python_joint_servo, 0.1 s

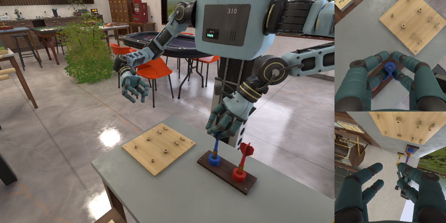R joints 8 46 -18 104 -73 57 2, 469 -129 166, 25 90 -36, -94 14 -30, 25, tips 19 -21 131, 19 21 131, -19 21 131, -19 -21 131. L joints 98 77 -118 131 69 -43 105, 429 198 150, 37 -36 -86, -70 -71 -1, 4, tips 19 10 131, 19 -10 131, -19 -10 131, -19 10 131. Torso joints 746. Base. Camera 828 403 487, -59 -61 -53, -71 70 -2
right.servo_j([0.141, 0.797, -0.323, 1.813, -1.277, 0.991, 0.036])
right.gripper.move(0.025)
right.move_thumb(0.019, -0.021, 0.131)
right.move_index(0.019, 0.021, 0.131)
right.move_middle(-0.019, 0.021, 0.131)
right.move_ring(-0.019, -0.021, 0.131)
left.servo_j([1.705, 1.346, -2.064, 2.280, 1.204, -0.749, 1.826])
left.gripper.move(0.004)
left.move_thumb(0.019, 0.010, 0.131)
left.move_index(0.019, -0.010, 0.131)
left.move_middle(-0.019, -0.010, 0.131)
left.move_ring(-0.019, 0.010, 0.131)
torso.move(0.746)
base.move(0.000, 0.000, 0.000)

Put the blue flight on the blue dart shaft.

right.servo_j([0.142, 0.798, -0.323, 1.814, -1.278, 0.991, 0.038])
right.move_thumb(0.019, -0.022, 0.131)
right.move_index(0.019, 0.020, 0.131)
left.servo_j([1.699, 1.345, -2.068, 2.277, 1.198, -0.741, 1.827])
left.gripper.move(0.037)
left.move_thumb(0.019, 0.028, 0.131)
left.move_index(0.019, -0.028, 0.131)
left.move_middle(-0.019, -0.027, 0.130)
left.move_ring(-0.019, 0.027, 0.131)
